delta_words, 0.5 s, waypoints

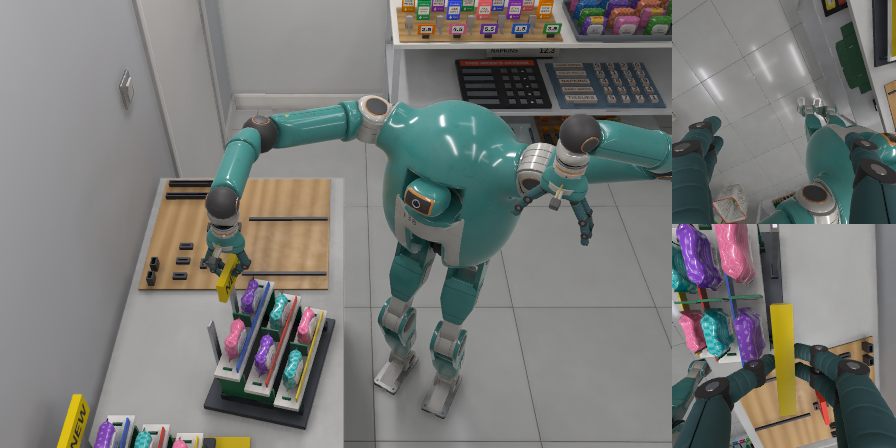R -278 1267 1046, -7 100 2, -97 -8 23, 15, tips 0 -16 145, 12 16 146, -12 16 147. L 432 1021 963, 0 100 0, -86 0 51, 126, tips 0 75 145, 12 -74 147, -12 -74 147. Base. Camera 1543, -1 73 69, 100 1 0

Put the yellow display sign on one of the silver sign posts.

R down 1 tipaway 0 open 13t500493500i500506500m500506500 L right 0 B500500500
